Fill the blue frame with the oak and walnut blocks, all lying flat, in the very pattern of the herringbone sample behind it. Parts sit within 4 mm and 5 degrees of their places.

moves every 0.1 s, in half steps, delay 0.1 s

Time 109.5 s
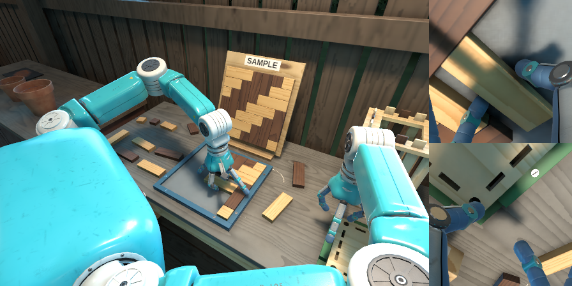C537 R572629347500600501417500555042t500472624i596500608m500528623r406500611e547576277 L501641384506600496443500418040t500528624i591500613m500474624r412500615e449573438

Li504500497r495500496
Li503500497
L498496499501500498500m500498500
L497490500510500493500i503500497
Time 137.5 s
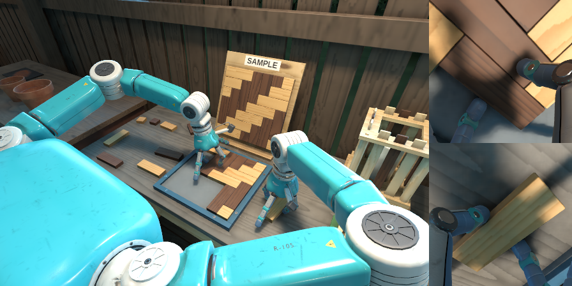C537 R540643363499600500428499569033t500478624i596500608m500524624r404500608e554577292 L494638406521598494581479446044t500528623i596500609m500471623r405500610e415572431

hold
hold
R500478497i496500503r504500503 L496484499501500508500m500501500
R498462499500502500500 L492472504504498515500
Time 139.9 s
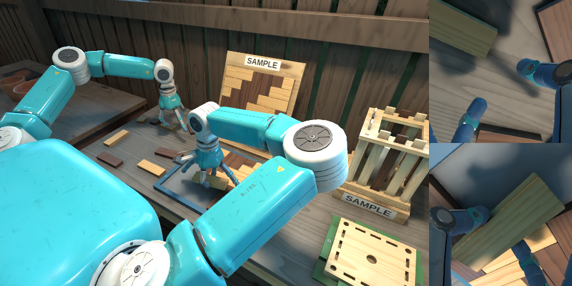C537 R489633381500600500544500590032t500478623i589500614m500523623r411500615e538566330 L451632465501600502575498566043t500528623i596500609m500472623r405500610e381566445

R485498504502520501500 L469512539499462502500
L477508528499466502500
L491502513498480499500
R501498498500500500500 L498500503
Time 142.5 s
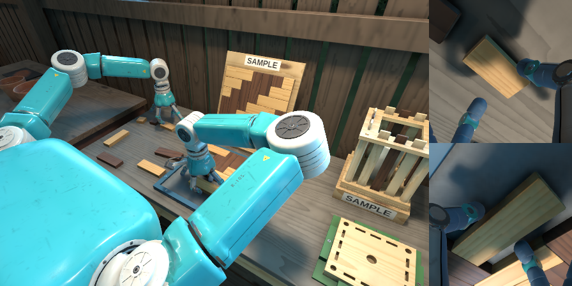C537 R486639381511599505554490583043t500472623i591500613m500528623r409500612e534564335 L445635473501600500554500584043t500528623i596500609m500472623r405500610e378568446

R507492510517500490500i504500498r496500497 L498508499502502501500
R516496522i503500497m500499500 L497530498500504503500
R517496524 L495538496499506502500t500496500m500504500r498500498
R511498515i501500499r499500499 L497530498
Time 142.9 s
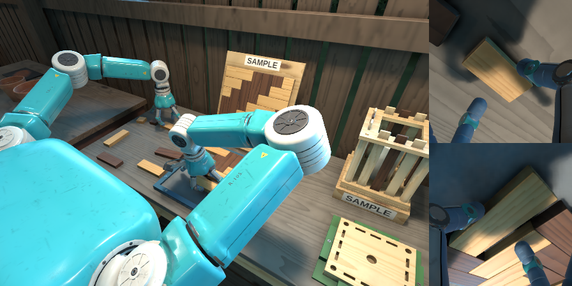C537 R488638384517598514554479582044t500472623i595500610m500529623r405500610e534563334 L444638473499600500555500583043t500528623i596500609m500472623r405500610e379569446

R505498506501500498500i503500497 L500516497t500496500m500504500
Ri503500497 L500506497t500496500m500504500
Ri503500497 Lt500496500m500504500r498500498
Rr498500498 Lt500496500m500505500
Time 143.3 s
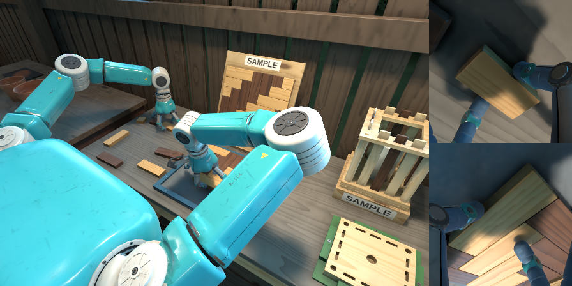C537 R490638387517597514554479582043t500471623i593500611m500528623r405500610e534563334 L444643473499600500557501582034t500524623i596500609m500476623r406500610e379572447

Lt500498499i499500501m500504499r499500499
R497490498498500503500 L498486499i498500502m500504498r500500499
R496478495492500511500 L498470499i497500503r501500501
R503462492491500513500 L505456489i496500503
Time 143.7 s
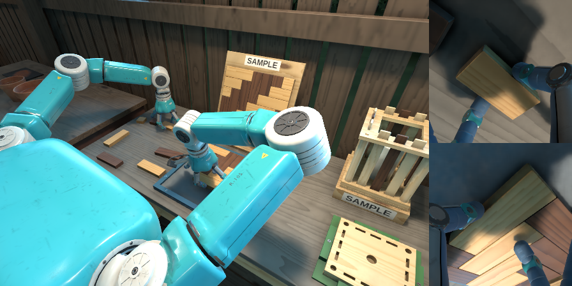C537 R490637387515598512554481582043t500472623i593500612m500528623r405500610e534563334 L444642473499600500557501582032t500523623i595500609m500477623r407500612e379571447

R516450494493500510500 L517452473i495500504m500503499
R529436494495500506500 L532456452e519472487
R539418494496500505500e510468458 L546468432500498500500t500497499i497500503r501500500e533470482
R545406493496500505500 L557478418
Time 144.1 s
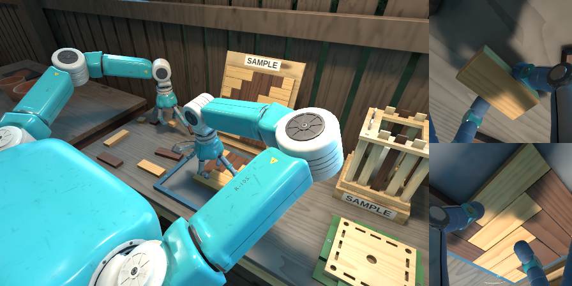C537 R494625386509599507555489583043t500472623i593500612m500528623r406500610e537561329 L449633465500600500557500582032t500523623i590500613m500477623r407500612e380566445

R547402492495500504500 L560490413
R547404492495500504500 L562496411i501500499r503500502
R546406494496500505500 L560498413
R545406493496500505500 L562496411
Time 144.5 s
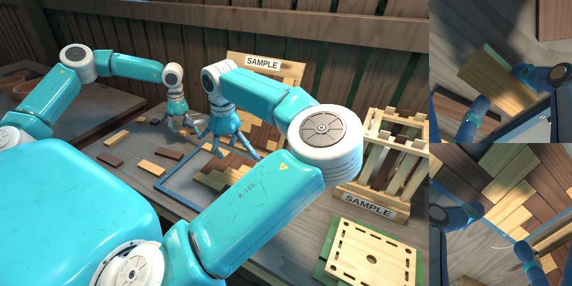C537 R505604384505600504555494583043t500472623i593500612m500528623r406500610e539555320 L463631446500600500556501583030t500522623i589500615m500478623r410500613e391562441

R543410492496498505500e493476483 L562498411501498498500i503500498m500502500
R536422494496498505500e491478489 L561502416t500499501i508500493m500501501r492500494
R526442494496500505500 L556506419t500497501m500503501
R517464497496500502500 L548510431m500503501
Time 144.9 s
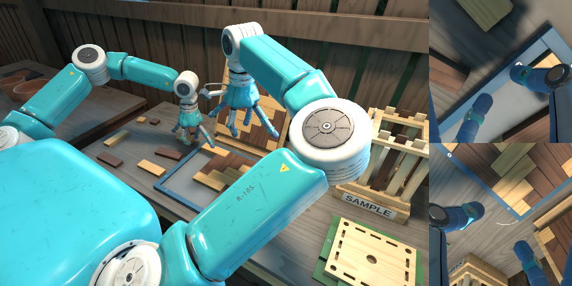C537 R514587383501600502555498584043t500472623i593500612m500528623r406500610e538550315 L477632428500600500555500583026t500520623i591500613m500480623r408500612e404561434

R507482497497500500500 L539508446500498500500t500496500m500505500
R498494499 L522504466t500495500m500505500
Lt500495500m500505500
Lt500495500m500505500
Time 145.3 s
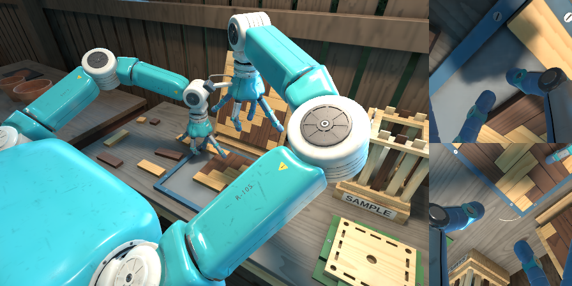C537 R515584383500600500555500584043t500472623i593500612m500528623r406500610e537549316 L484634417500600500554500584015t500514623i593500612m500486623r404500609e414563428

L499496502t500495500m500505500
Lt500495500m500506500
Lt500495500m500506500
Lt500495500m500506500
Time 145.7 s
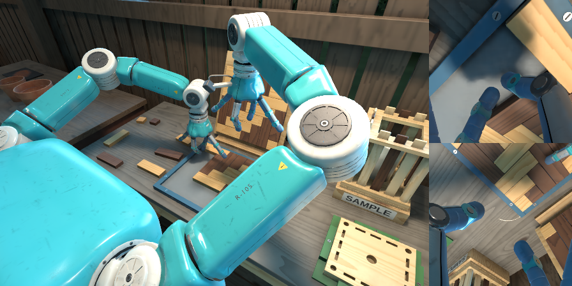C537 R515584383500600500555500584043t500472623i593500612m500528623r406500610e537549316 L484634418500600500554500584005t500509623i593500612m500490624r404500609e414563428

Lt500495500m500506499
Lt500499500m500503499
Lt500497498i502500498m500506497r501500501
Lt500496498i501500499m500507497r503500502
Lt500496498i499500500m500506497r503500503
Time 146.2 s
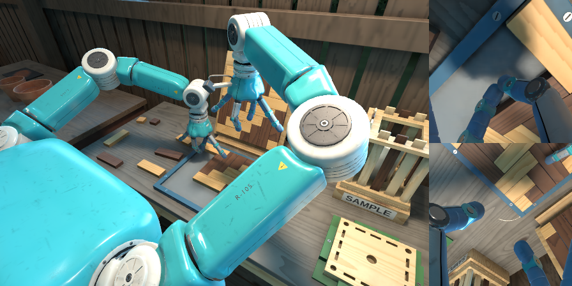C537 R515584383500600500555500584043t500472623i593500612m500528623r406500610e537549316 L484634418500600500554500584000t500506623i592500612m500495623r404500609e414563428

Lr503500502
R502496494 L497496500i502500498r503500503
R516498477 L488488516t500503500m500498499r502500501
R533500457 L474478536t500514500i504500497m500486500r498500498
